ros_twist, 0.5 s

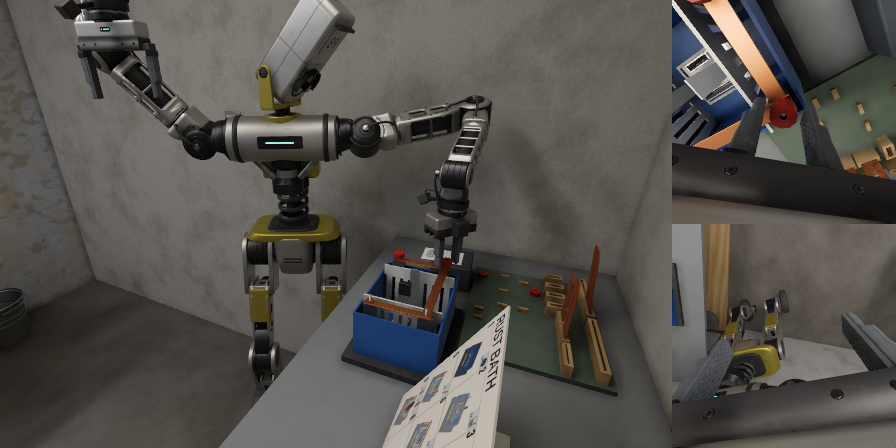R 313 -255 564, 0 0 -100, 0 -100 0, 110. L 281 412 172, 0 0 -100, -38 92 0, 36. Base. Camera 1059 177 601, -92 -4 -39, -3 100 -2

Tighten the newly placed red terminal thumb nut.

right_twist: {linear: {x: 0.000, y: 0.000, z: 0.000}, angular: {x: 0.00, y: 0.00, z: 0.00}}
right_gripper: {position: 0.110}
left_twist: {linear: {x: -0.001, y: 0.000, z: 0.000}, angular: {x: 0.00, y: 0.00, z: 2.23}}
left_gripper: {position: 0.036}
cmd_vel: {linear: {x: 0.000, y: 0.000}, angular: {z: 0.000}}
